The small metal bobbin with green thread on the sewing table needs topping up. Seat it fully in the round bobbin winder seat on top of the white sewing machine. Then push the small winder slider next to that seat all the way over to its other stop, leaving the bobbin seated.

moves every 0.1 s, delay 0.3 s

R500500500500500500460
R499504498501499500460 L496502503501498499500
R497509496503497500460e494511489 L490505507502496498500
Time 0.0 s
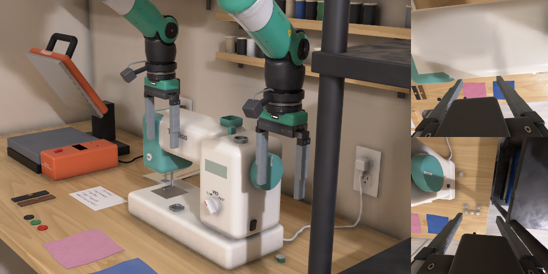C516 R534596490500600500563500423080e507492457 L477596563500600500563500422080e447491532

R493518490506494500460e486524476 L479511514504492497500
R489526485509491499469e479531464 L466516519505488496500
R485530480512489498500e473536456 L456518523507484494500
R482528477513488496500e468534452 L450517522509482494500
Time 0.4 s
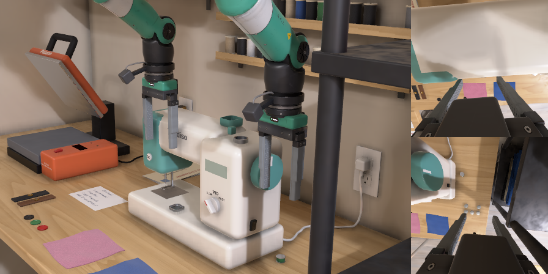C516 R534598490500600502565501424055e506492456 L475597564501600501565500424080e446492531

R479524474514488495500 L447514518510481494500
R478518473513488493500 L445510514510481495500
R476512472513489492500 L444505509510481495500
R475506472512489491500 L444502504510482495500
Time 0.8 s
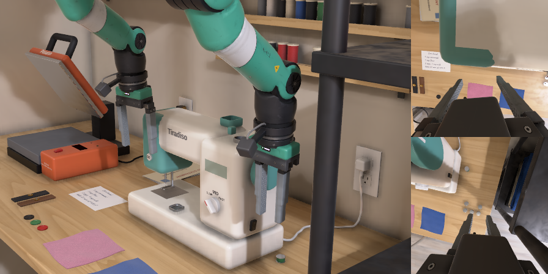C516 R528608482502599517575510435031e496506439 L459603572507599511580501439080e430503525

R474499471512489490500 L444497499511482496500
R474493471511489488500 L445494495511482497500
R474487472510490487500 L447489491511481498500
R474482473509491487500 L449486488510482498500
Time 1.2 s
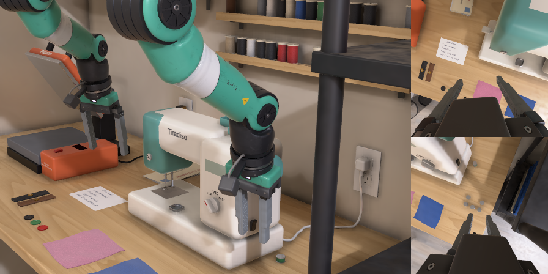C516 R519611472508595532584511447031e480513422 L440604574510597524591501458080e417510512

R478480477507493489500 L458485488509485498500
R483483483505495491500 L469488489507488499500
R490489490503497494500 L481492493
R495494496502499497500 L491496497
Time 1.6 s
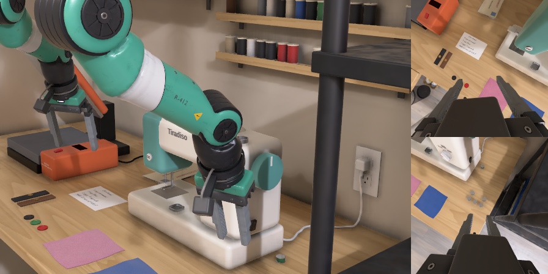C516 R511605463517589543590503457031e463512408 L423600571506593536597502478080e411513496

L496499499501499500500
hold
L500500500
hold
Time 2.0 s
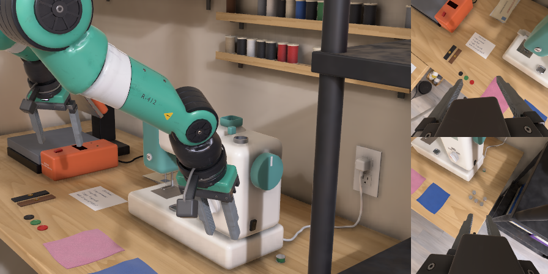C516 R508602461520587546592500460031e458511404 L418598569504592540599502484080e410513491

B501500501
B508501504
B520503510
B535504516
B547506522
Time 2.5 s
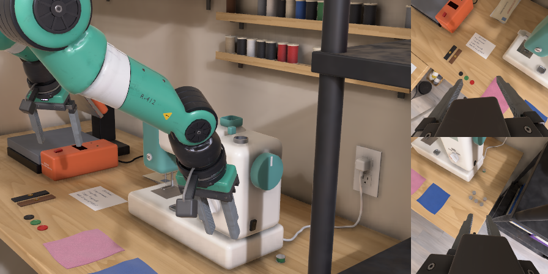C516 R508602461520587546592500460031e458511405 L418598569504591540599502484080e411513491

R502500501 B556507527
B561509530
B563509530
B562509529
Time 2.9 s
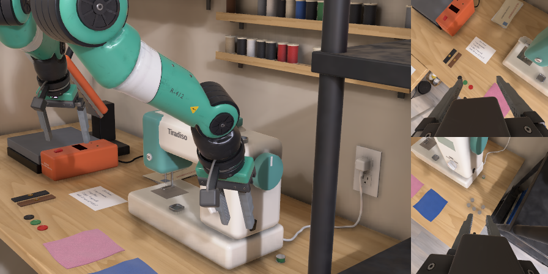C516 R519602476518587547594500465031e474511419 L423598579503591541599502489080e421513502

L500500500 B557508527
B549507524
B538505519
B525503513
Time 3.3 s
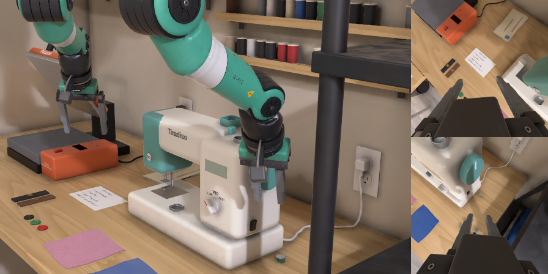C516 R534602502514587548596500473031e494511442 L430598597499591541600502498080e434513520

hold
hold
hold
hold
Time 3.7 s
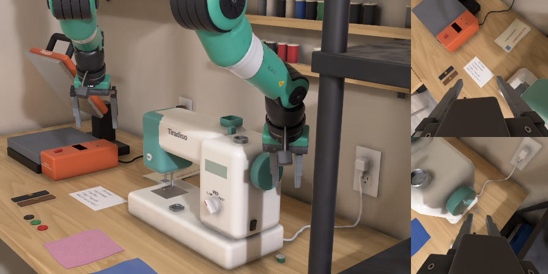C516 R542602518511587549597500478031e503511452 L433598607497591541600502503080e439513528

hold
hold
R500501500 L500501500
R500506500e500506500 L500506500e500506500
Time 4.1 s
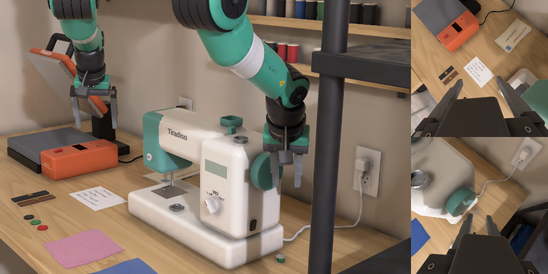C516 R541602517511587549597500478031e502511452 L432598607497591540600502503080e439513528

R500513500e500513500 L500513500e500513500
R500521500e500521500 L500521500e500521500
R500528500e502526502 L500528500e500525502
R500532500e502527503 L500532500e500527503
R500531500e502527502 L500530500e500527502
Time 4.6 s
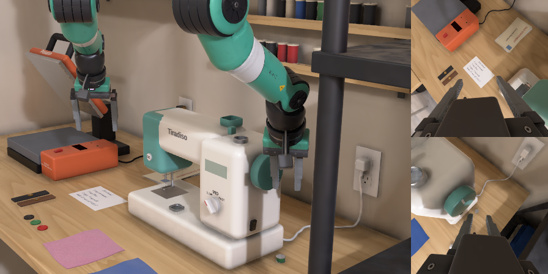C516 R541606517511587549597500478031e502514452 L432601607497591540600502503080e439517528

R500528500e501527501 L500528500e500527501
R500526500e500526500 L500526500e500527500
R500526500e499526499 L500526500e500527500
R500527499e500527500 L500527500e500527500
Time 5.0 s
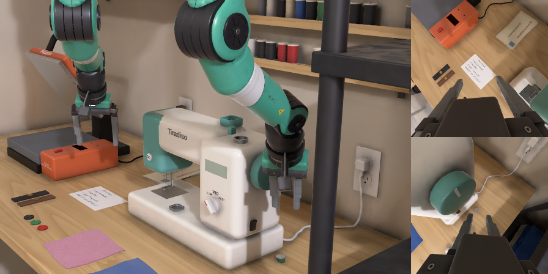C516 R541615517511587549597500478031e503521453 L432610607497591541600502503080e439523529

R500527499e500527500 L500527500e500527500
R500527500e500527500 L500527500e500527500
R500527500e500527500 L500527500e500527500
R500526500e500527499 L500526500e500527499
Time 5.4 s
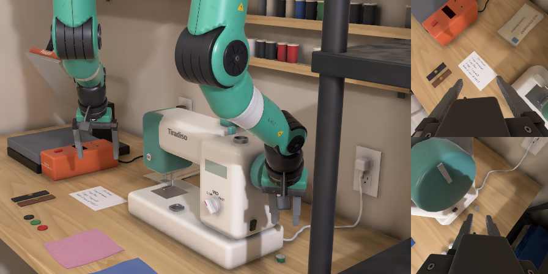C516 R541625517511587549597500478031e503532453 L432621607497591540600502503080e439535529

R500522500e497526497 L500522500e500527497
R500514500e497520497 L500515499e500521496
R500507500 L500507500
L500502500
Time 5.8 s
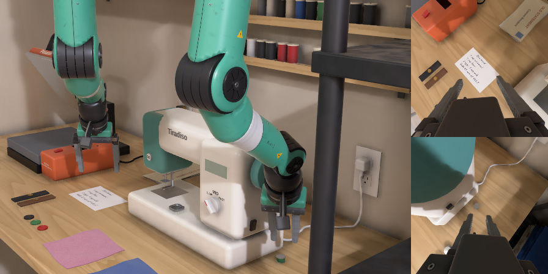C516 R541633517511587549597500478031e503539453 L432629607497591541600502503080e439541529

hold
hold
hold
R499502501500497500500
R498505503501494501500
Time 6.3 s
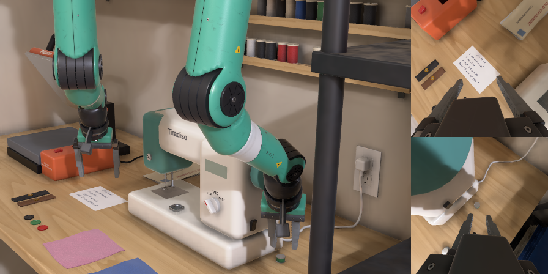C516 R541636517511587549597500478031e502544452 L432631607497591540600502503080e439547528

R497508507504489501500
R498511512506487501500
R500514519508486499500
R503518524508488498500
R503521524506492498500
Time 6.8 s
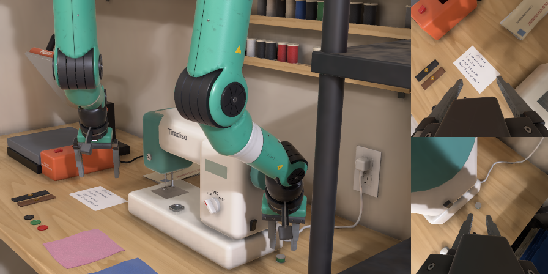C516 R541638518506586551599501485031e504545456 L432631607497591541600502503080e439547528

R502521520
R501517513
R501512508
R500507504
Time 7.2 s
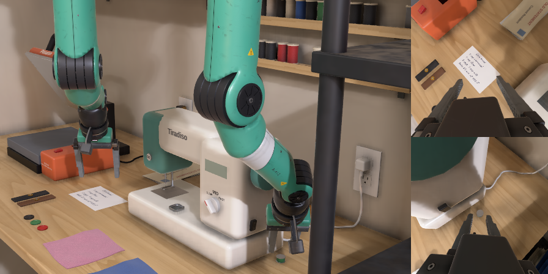C516 R541644526501581559600500498031e514547464 L432631607497591541600502503080e439547528

R500504502
hold
hold
R500501500
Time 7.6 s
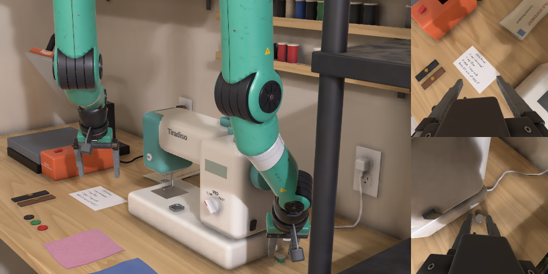C516 R541648529501581559600500499031e518547469 L432631607497591541600502503080e439547528

R500501500500500500485
hold
hold
hold
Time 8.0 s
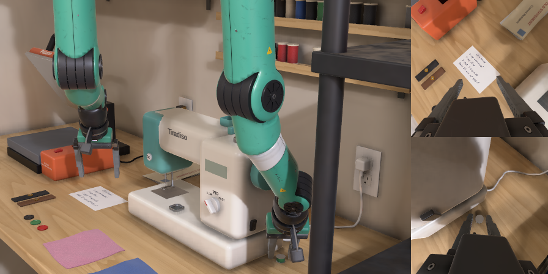C516 R541648529501581559600500499031e518547469 L432631607497591540600502503080e439547528

R500499499
R500492496501500500495
R500482492
R499468484501499500500
R499457477
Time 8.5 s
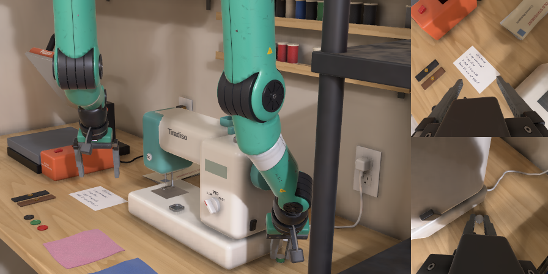C516 R541648529501581559600500499019e518547468 L432631607497591540600502503080e439547528

R500458475499500500500
R499467479499501500500
R500481488499501500500
hold
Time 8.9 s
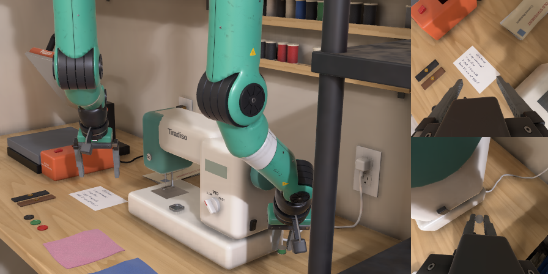C516 R541637523500580560600500500019e505545458 L432631607497591540600502503080e439547528

R500497499
hold
hold
hold
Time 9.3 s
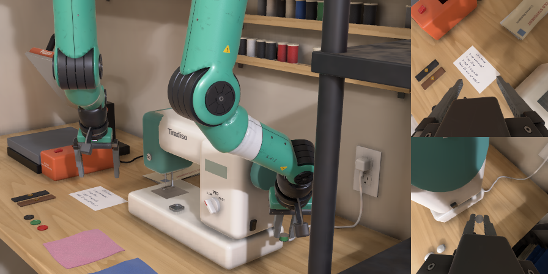C516 R541631519501581559600500499019e500544456 L432631607497591540600502503080e439547528

R500499500 L500499500
R500494500e500494500 L500494500e500494500
R500487500e500487500 L500487500e500487500
R500479500e500479500 L500479500e500479500
R500473500e499475499 L500473500e500475499
R500468500e497473498 L500468500e500473497
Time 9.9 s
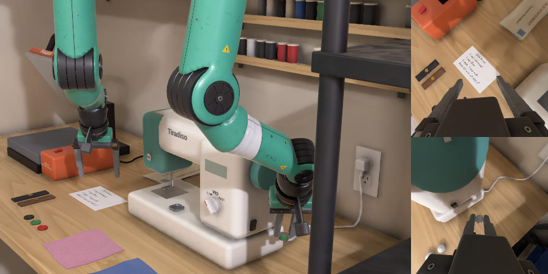C516 R541630519501581559600500499019e500543456 L432630607497591540600502503080e439545528

R500469500e498473498 L500469500e500473498
R500471500e499473499 L500472500e500473499
R500473500e500473500 L500474500e500473500
R500474500e500473500 L500474500e500473500
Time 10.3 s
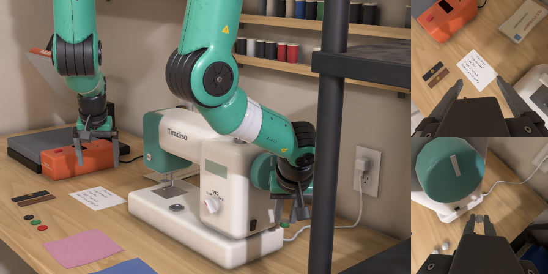C516 R541620519501581559600500499019e499534456 L432621607497591541600502503080e439537527

R500474500e500473500 L500473500e500473500
R500474500e500473500 L500473500e500473500
R500472500e500473500 L500473500e500473500
R500472500e500473499 L500473500e500473500
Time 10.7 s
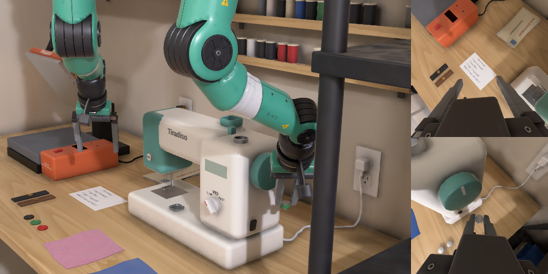C516 R541611519501581559600500499019e499525456 L432611607497591541600502503080e439528527

R500473500e500473500 L500473500e500473500
R500474500e501473500 L500474500e500473500
R500475500e501473500 L500474500e500473500
R500477500e502474501 L500477500e500473501
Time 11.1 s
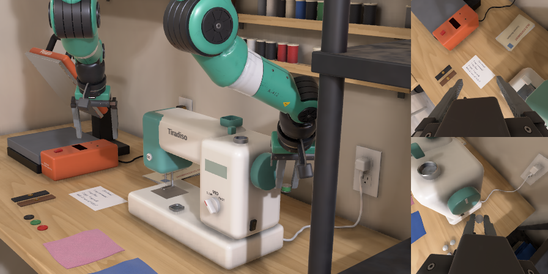C516 R541602519501581559600500499019e499516456 L432602607497591540600502503080e439518527

R500482500e503477502 L500482500e500476503
hold
hold
hold
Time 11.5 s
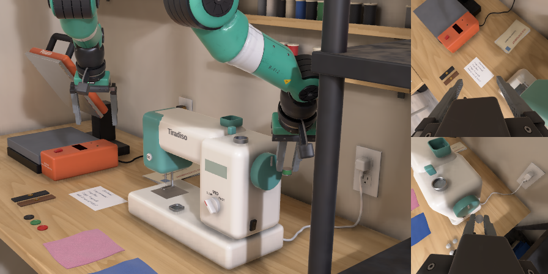C516 R541593519501581559600500499019e499507456 L432594607497591540600502503080e439510528

hold
R497492503500499500500
R493485507500497500500
R484475514501494500500
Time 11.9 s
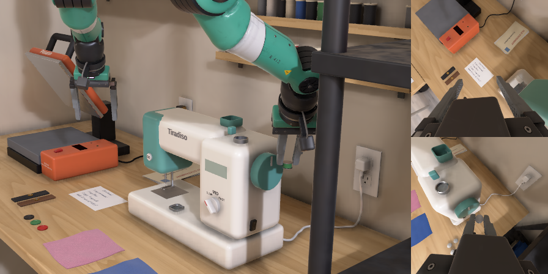C516 R541592519501581559600500499019e500506456 L432592607497591540600502503080e439508528

R475468521502491500500
R466466525502489500500
R461467527502488500500
R459473526502489501500
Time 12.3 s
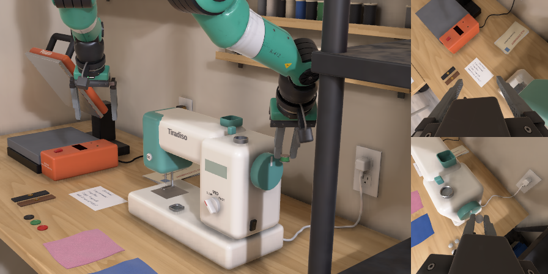C516 R538587522499581559600500502019e499505452 L432592607497591540600502503080e439508528

R461480523501491501500
R470488517500494501500
R479494512
R489498506499498500500
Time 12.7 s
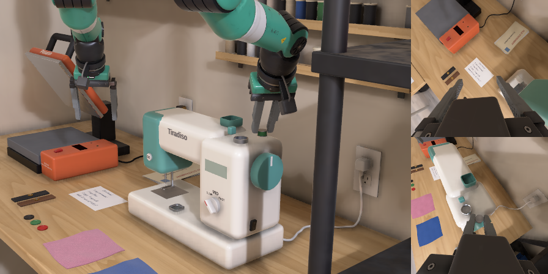C516 R528577529493580559599499514019e502504446 L432592607497591540600502503080e439508528

R495500503499499500500
hold
R499501501
hold
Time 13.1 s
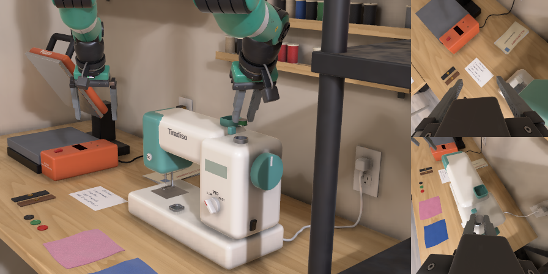C516 R519574534489581558598500519019e508504444 L432592607497591540600502503080e439508528

R499500500
hold
hold
hold
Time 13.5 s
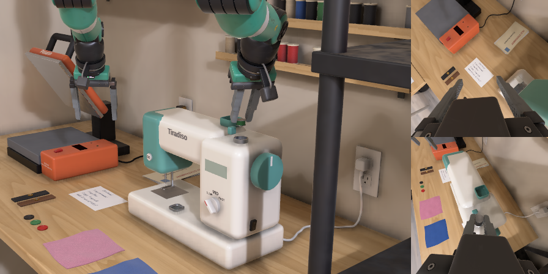C516 R519574534489581558598500519019e508504444 L432592607497591540600502503080e439508528

R501503500
R501506499
R501510499
R500511499
R500512499
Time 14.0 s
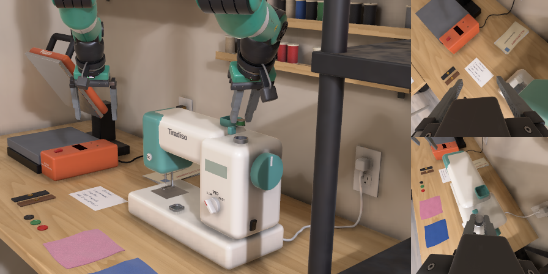C516 R519575534489581558598500519019e508504444 L432592607497591540600502503080e439508528

R500512499
R500510499
R500508500
R500506500
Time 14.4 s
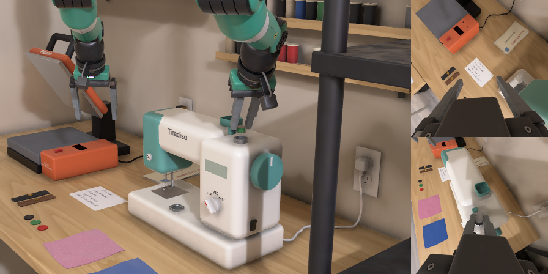C516 R519579534489581558598500519019e509505445 L432592607497591540600502503080e439508528

R500505500
R500504500
hold
R500502500500500501500
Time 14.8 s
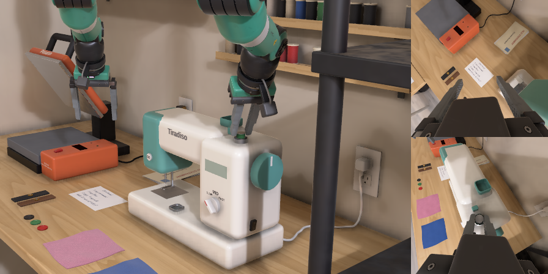C516 R519582534489581558598500519019e509505446 L432592607497591540600502503080e439508528

R500501500
hold
hold
R500501500500500500510
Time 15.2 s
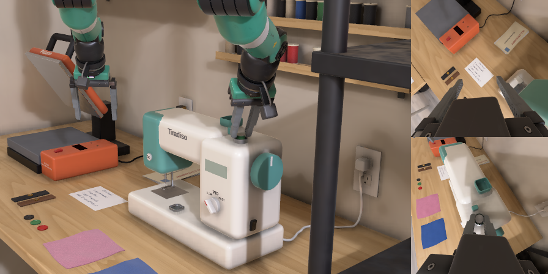C516 R519582534488581558598500519019e509505447 L432592607497591540600502503080e439508528

hold
hold
hold
hold
R500496500
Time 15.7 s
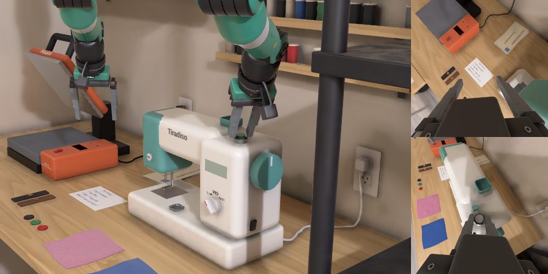C516 R519582534488581558598501519029e509505447 L432592607497591540600502503080e439508528

R500492500500500499500
R500491500
R500493500
R500497501
R499499502500500500471
